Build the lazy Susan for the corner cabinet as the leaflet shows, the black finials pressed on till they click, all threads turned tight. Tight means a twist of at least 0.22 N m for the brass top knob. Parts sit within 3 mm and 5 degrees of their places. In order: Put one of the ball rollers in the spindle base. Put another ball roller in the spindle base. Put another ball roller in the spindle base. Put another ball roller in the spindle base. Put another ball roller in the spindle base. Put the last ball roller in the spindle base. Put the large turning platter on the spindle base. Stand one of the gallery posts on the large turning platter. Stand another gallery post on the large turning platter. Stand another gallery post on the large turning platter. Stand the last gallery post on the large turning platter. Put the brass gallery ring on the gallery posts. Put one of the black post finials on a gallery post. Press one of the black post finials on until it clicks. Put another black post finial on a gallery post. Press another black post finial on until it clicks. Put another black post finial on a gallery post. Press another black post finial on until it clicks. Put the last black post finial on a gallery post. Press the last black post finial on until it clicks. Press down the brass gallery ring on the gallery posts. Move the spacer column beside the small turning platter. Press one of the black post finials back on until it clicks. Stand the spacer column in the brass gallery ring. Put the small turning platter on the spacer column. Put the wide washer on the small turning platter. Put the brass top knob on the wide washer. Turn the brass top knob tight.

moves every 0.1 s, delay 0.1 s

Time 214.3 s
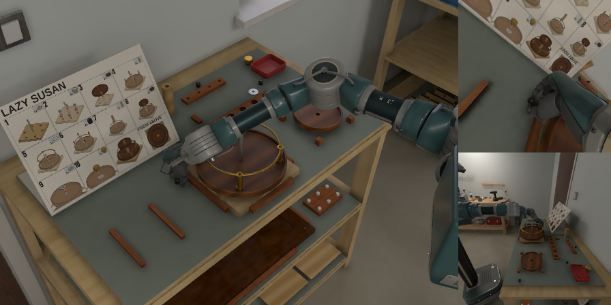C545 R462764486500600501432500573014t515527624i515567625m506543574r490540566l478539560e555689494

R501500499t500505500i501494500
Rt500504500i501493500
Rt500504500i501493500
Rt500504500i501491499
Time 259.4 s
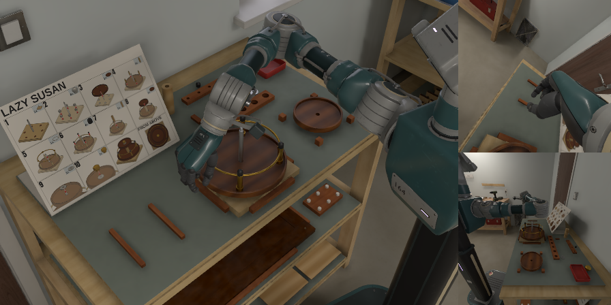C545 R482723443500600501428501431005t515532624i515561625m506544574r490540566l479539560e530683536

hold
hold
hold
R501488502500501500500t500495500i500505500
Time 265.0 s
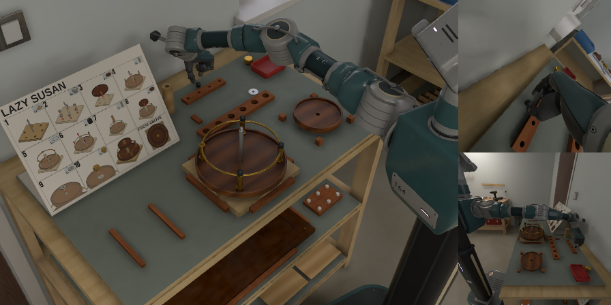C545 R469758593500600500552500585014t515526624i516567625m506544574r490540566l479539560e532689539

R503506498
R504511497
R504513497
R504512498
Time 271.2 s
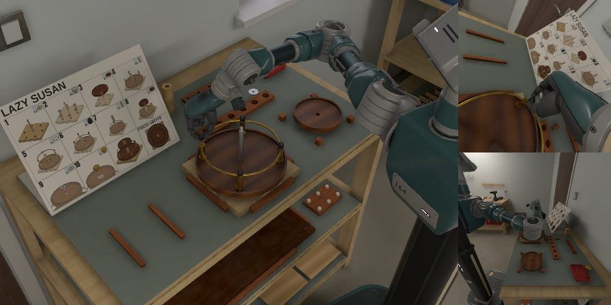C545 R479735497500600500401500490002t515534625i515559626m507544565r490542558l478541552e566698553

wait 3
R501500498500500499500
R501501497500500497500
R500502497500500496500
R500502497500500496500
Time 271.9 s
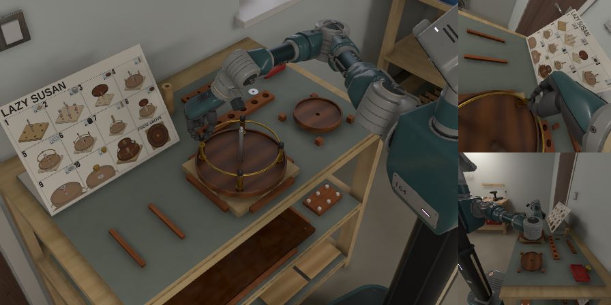C545 R479735497502600500401502490002t515534625i515559626m507544565r490542558l478541552e565698553

R501502496500500496500
R501503497500500496500
R501505498
R501506499
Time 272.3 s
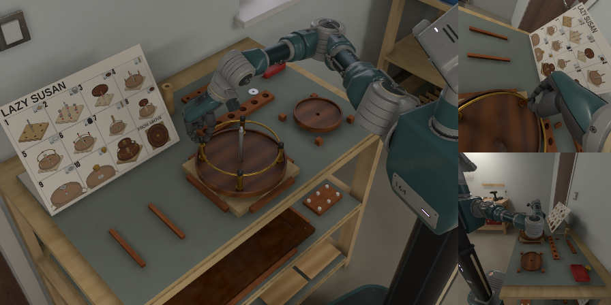C545 R479736496508600500401508490002t515534625i515559626m507544565r490542558l478541552e562697553

R501504499
hold
hold
hold
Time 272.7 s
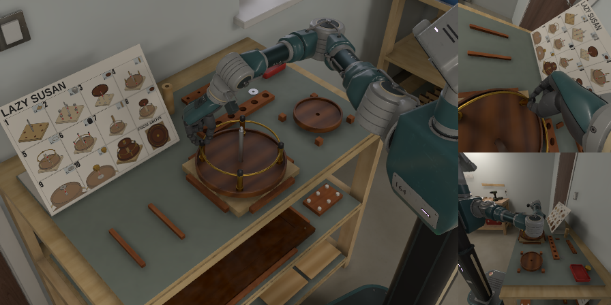C545 R479738496509600500401509490002t515534625i515559626m507544565r490542558l478541552e562696553

hold
Rt501505499i501497499
Rt500501500i500499500
Rt500499500i500501500
Rt500498500i500501500
Rt500498500i500502500
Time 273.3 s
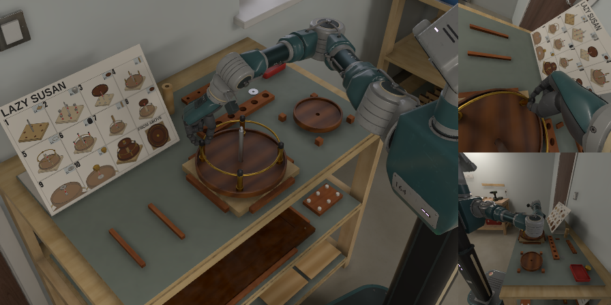C545 R479738496509600500401509490004t515533625i515561627m507544565r490542558l478541552e562696553

Rt500497500i499503500
Rt500495499i499506499m500500502r500499502l500499502
Rt500497500i499504499m500501504r500499505l501498503
Rt500498500i500502499m500500504r500500504l501498503
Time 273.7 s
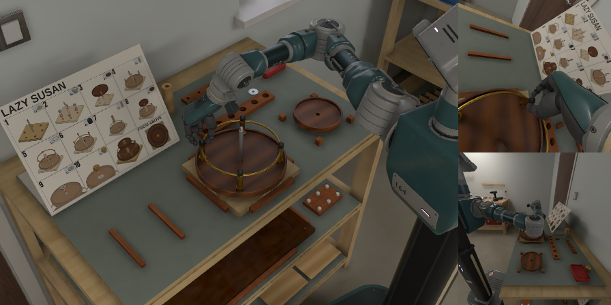C545 R479738496509600500401509490010t515529624i515565626m507544566r490542559l478540553e562696553

Rm500500504r500500504l501498503
R502497500500500502500
R502492501501500504500r500500502l500500502
R502488502501500506500m499500502r500500502
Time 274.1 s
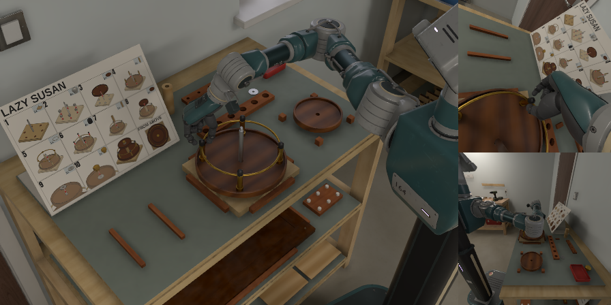C545 R479738496507600500401507490012t515528625i515566625m507544571r490541564l479538557e562696553

R502488501500500506500l500500501e509508501
R502491500500500504500m500500502r500499501l500500501e505506500
R501496500m500500502r500499501l500500501
hold
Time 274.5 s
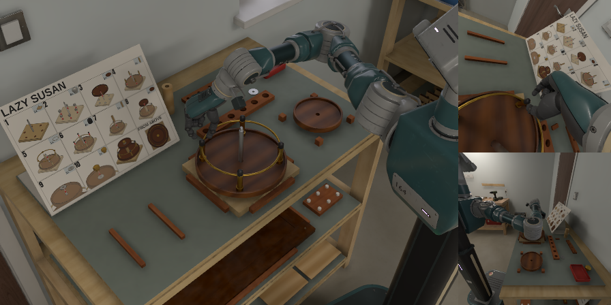C545 R479733496500600500401500490012t515528625i515566625m506544572r490541565l479538558e565699553

Rl500501501
Rm500500501
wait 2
Rt500506500i500495500
hold
Rt500506500i500495500
Rt500506500i501495500
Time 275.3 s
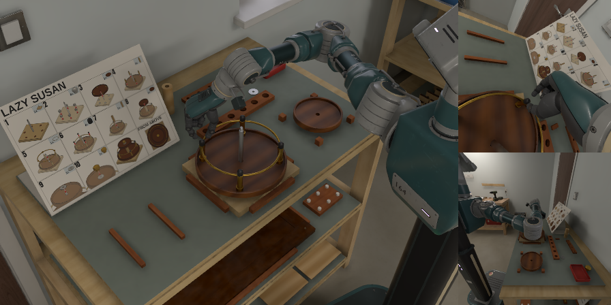C545 R479733496500600501401501490008t515530625i515564625m506544574r490540566l478539559e565698553

Rt500505500i501495500
Rt500505500i501495500
Rt500506500i500495500
Rt500505500i500495500
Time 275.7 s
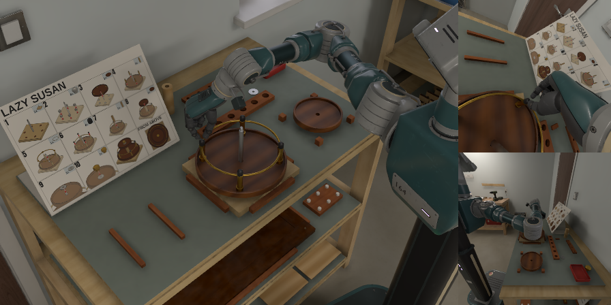C545 R479734496501600501401501490000t515538625i516557626m506544574r490540566l478539559e565698553

R501502499i501495500
R502507499t500508497i501493497m500500499r500500499
R502511498t501519493i503483493m500500497r500500497l501500498
R501513498t502521491i503481491
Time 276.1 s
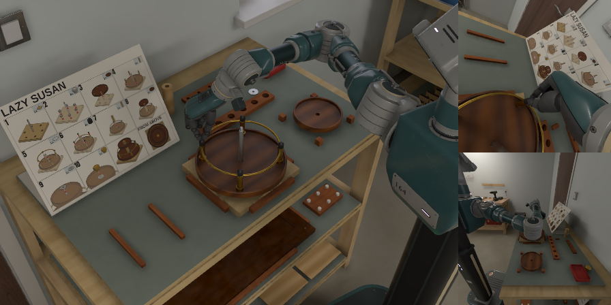C545 R480735496500600501401501490000t515541625i517553626m506544574r490540566l478539559e566698553

R501513500t503527488i505475488m500500497r500500497l501501497
Rt503520492i504480492m500500497r500500497
R502512501t502517494i502483493m500500497r500500497l500500498
R502512500t503518493i504482492m500500497r500500497l500500498
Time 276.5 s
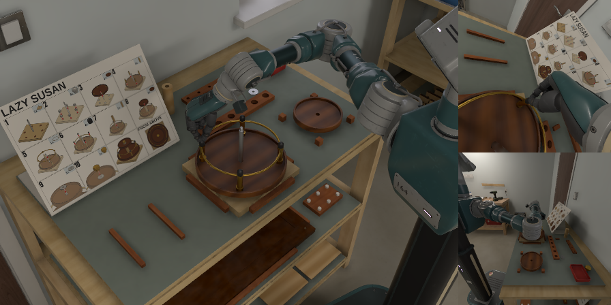C545 R480736496499600500401499490000t514544624i517553626m506544571r490540563l479540557e566698553

R502512499t503520492i504481491m500500497r500501498l500500498
R501512498
R500512498t503522491i504479491m500500498r499501499l500501498
R499512499t503523490i504478490r499501499
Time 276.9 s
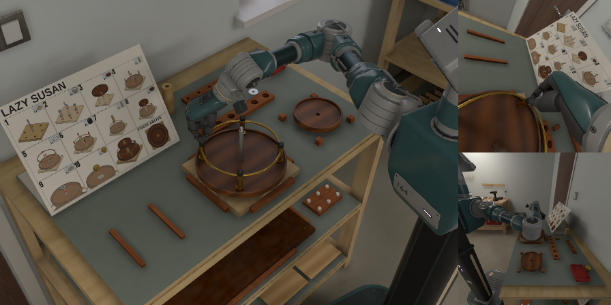C545 R480736496499600500401499490000t514544624i516553626m506544567r490541559l479540554e566698553

Rt504524490i505477489m500501499r500501498
R502511500t504524489i505475488m500501499
Rt504519492i504480491r500501499
R503511500t503514495i503486494
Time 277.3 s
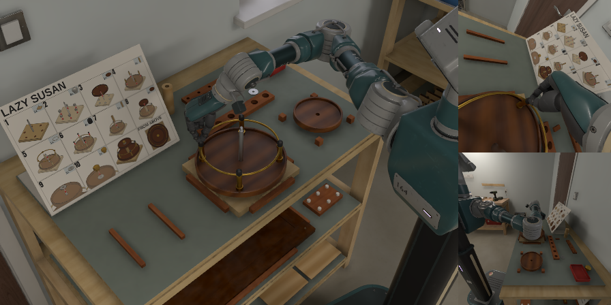C545 R479736496499600500401499489000t514544624i516553626m506545565r490542558l478541553e566698553

Rt502508497i501491497m500499502r500500501l500500501
Ri501492497m500499503r500499503l501499502
Ri501491497m500499503l501499503
R501507499t502507498i501493498m500500503l500500502
